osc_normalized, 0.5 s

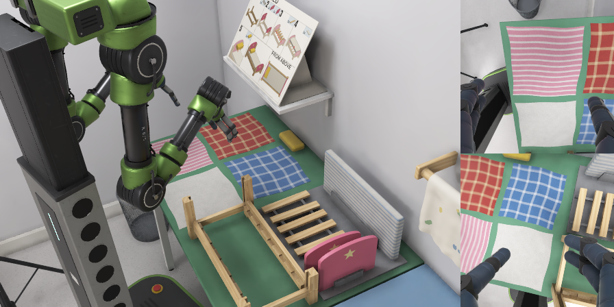R 403 -111 295, 34 0 -94, 0 -100 0, 69, tips 0 -44 145, 12 42 147, -12 42 147. L 395 260 234, 0 0 -100, 90 -43 0, 126, tips 0 75 145, 12 -74 147, -12 -74 147. Base. Camera -467 -1236 1292, 49 62 -61, 74 -67 -8

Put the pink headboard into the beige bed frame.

[-0.003, -0.004, 0.001, 0.000, 0.000, 0.000, -0.09, 0.000, 0.000, 0.000, 0.000, 0.000, 0.000, 0.000, 0.000, 0.000, -0.003, -0.004, 0.002, 0.000, 0.000, 0.000, -1.00, 0.000, 0.000, 0.000, 0.000, 0.000, 0.000, 0.000, 0.000, 0.000, -0.037, -0.830, -0.317]
